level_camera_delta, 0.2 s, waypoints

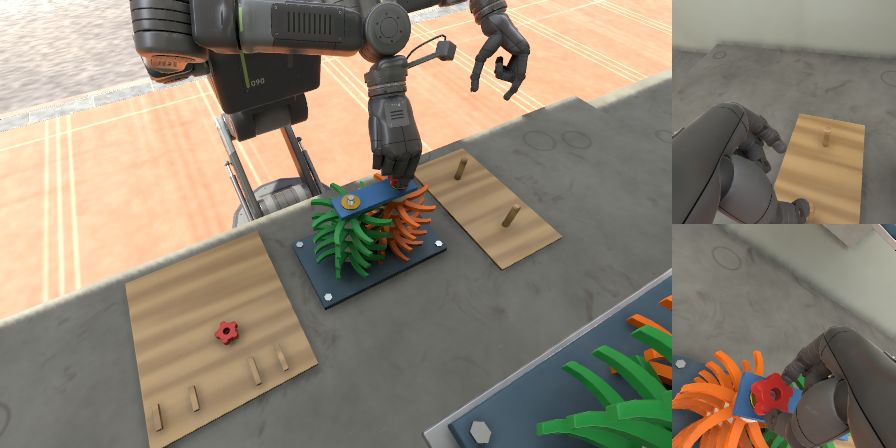R 102 425 422, 0 100 0, 22 0 -98, 11, tips 15 28 123, 15 64 125, 7 45 63, -10 43 56, -22 42 51. L 318 392 636, -23 87 -45, -89 0 46, 33, tips 15 -14 124, 15 -80 125, 7 -43 74, -10 -40 66, -21 -39 60. Base. Camera 626, -1 80 60, 100 1 0

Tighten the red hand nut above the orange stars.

R501499502500528500489t507539482i508460477m500500501r500500500l500500500 L500500500500500500501t500499500i500500500m500500500r500500500l500500500 B500500500
